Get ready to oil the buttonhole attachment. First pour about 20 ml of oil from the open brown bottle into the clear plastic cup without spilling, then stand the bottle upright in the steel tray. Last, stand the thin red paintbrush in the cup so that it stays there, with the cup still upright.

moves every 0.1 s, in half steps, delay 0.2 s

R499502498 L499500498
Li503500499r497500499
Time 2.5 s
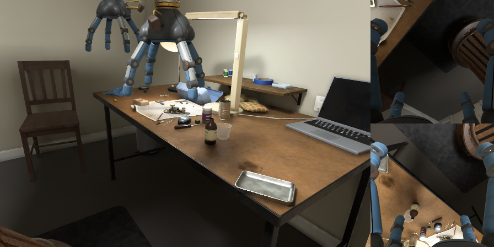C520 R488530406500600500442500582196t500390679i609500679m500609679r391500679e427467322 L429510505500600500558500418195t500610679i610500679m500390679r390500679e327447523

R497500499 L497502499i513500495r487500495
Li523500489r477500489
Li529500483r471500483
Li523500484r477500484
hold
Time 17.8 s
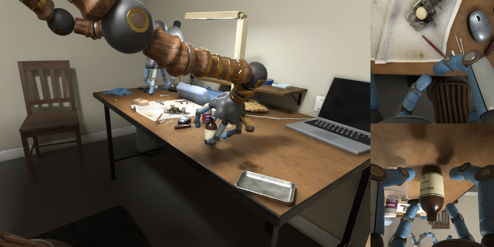C520 R526585470463582544409459499092t500444679i555500679m500556679r444500679e468495385 L467563550500600500599500486012t500516663i645500658m500484663r355500659e365487528

Rt500503500i496500500m500496500r504500500
Rt500506500i494500500m500494500r506500500
hold
Rt500506500i494500500m500494500r506500500
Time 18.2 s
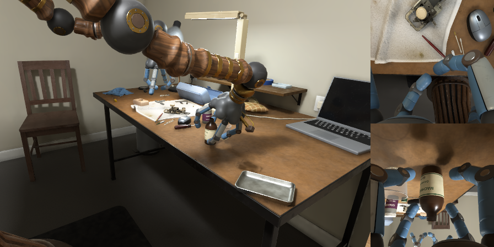C520 R526585469463582544409460499086t500447679i553500679m500553679r447500679e468496385 L467563550500600500599500486012t500516663i645500658m500484663r355500659e365487528

Rt500505500i494500500m500494500r506500500
Rt500505500i494500500m500494500r506500500
Rt500505500i494500500m500494500r506500500
Rt500505500i494500500m500494500r506500500
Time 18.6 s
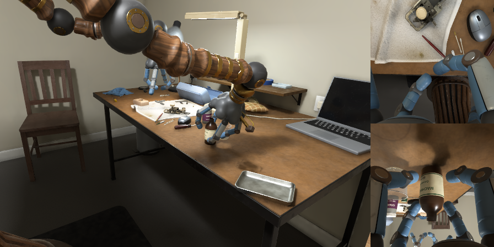C520 R526585469463582544409460499072t500454679i546500679m500546679r454500679e468496385 L467563550500600500599500486012t500516663i645500658m500484663r355500659e365487528

Rt500505500i494500500m500494500r506500500
Rt500505500i494500500m500494500r506500500
Rt500505500i494500500m500494500r506500500
Rt500505500i494500500m500494500r506500500
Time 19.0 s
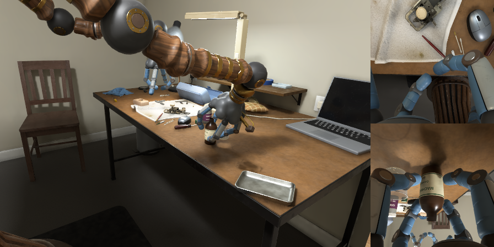C520 R526585469463582544409460499059t500460679i539500679m500539679r461500679e468496385 L467563550500600500599500486012t500516663i645500658m500484663r355500659e365487528

Rt500505500i494500500m500494500r506500500
Rt500505500i494500500m500499500r502500500
Rt500505500i499500499m500499499r501500499
Rt500504498i492500496m500491496r509500496
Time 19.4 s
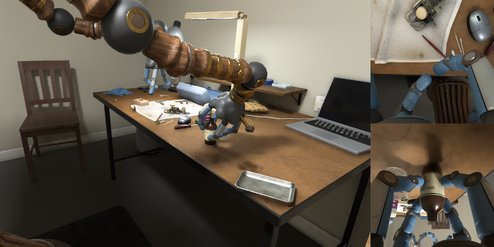C520 R526584469463582544409460499050t500466679i534500680m500535680r465500680e468496385 L467563550500600500599500486012t500516663i645500658m500484663r355500659e365487528

Rt500508496i485500493m500483493r517500493
Rt500511494i480500491m500478491r522500491
Rt500512494m500480491r520501491
Rm499482492r519501492
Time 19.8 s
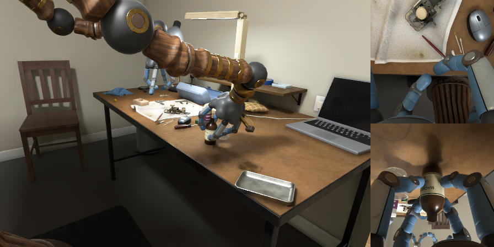C520 R526585469463582544409460499046t500467679i533500679m500533679r467499679e468496385 L467563550500600500599500486012t500516663i645500658m500484663r355500659e365487528

hold
hold
hold
hold
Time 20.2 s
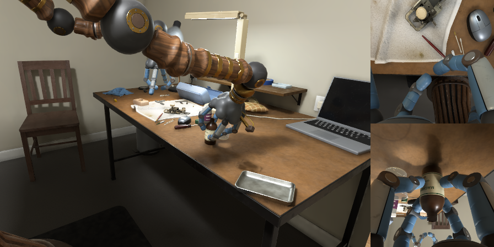C520 R526585469463582543409460499046t500467678i532500679m500533679r467499679e468496385 L467563550500600500599500486012t500516663i645500658m500484663r355500659e365487528

R496500498
hold
hold
hold
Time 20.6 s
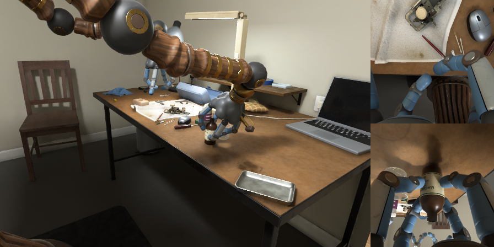C520 R526585469463582544408460499046t500467678i532500679m500533679r467499679e468496385 L467563550500600500599500486012t500516663i645500658m500484663r355500659e365487528

Lr496500496
Lr508500506
Lr512500510
Lr512500510
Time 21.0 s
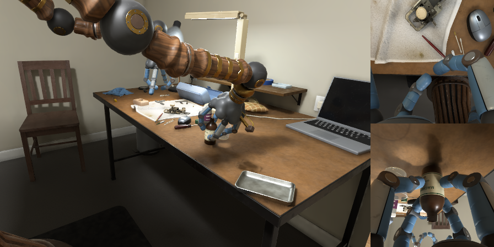C520 R526585469463582544408460499046t500467678i532500679m500533679r467499679e468496385 L467563550500600500599500486012t500516663i645500658m500484663r356500660e365487528

Lr513500509
Ri481500491r518502492 Lr513500508
Lr514500508
Lr514500507
